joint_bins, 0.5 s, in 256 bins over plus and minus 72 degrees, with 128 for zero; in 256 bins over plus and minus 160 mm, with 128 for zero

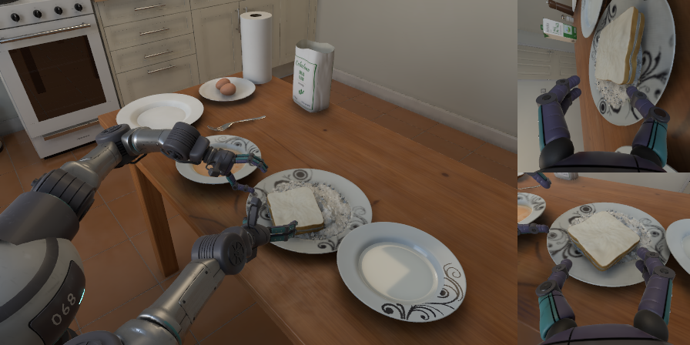R joints 100 -6 80 69 77 18 -68, 406 214 72, 39 83 -40, 92 -38 11, 70, tips 0 -41 96, 8 40 97, -8 40 97. L joints 143 103 54 130 63 49 -140, 360 322 88, 90 -10 -42, -43 -12 -89, 49, tips 0 31 96, 8 -30 97, -8 -30 97. Torso joints 103. Camera 451 -275 559, -11 79 -60, 99 13 -2

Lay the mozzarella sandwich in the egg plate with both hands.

124 122 126 120 124 126 130 214 128 128 128 128 128 128 128 128 128 128 128 128 126 131 126 124 132 128 125 128 128 131 128 128 132 128 128
